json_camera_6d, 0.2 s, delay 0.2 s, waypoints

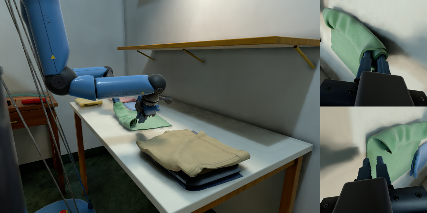R -87 54 926, -33 62 72, -41 -78 48, 14. L -247 -15 1194, 35 88 -32, -40 45 80, 14. Base. Camera 350, 0 -97 -25
{"right": {"position": [-0.087, 0.054, 0.926], "rotation": [-0.854, 0.133, -0.503, -0.406, -0.775, 0.484], "gripper": 0.014}, "left": {"position": [-0.247, -0.015, 1.194], "rotation": [-0.847, 0.153, -0.509, -0.398, 0.452, 0.798], "gripper": 0.014}, "base": [0.000, 0.000, 0.000]}

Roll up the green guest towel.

{"right": {"position": [-0.085, 0.042, 0.919], "rotation": [-0.854, 0.134, -0.503, -0.417, -0.755, 0.506], "gripper": 0.014}, "left": {"position": [-0.251, -0.029, 1.195], "rotation": [-0.847, 0.149, -0.510, -0.415, 0.414, 0.811], "gripper": 0.014}, "base": [0.001, 0.000, 0.000]}
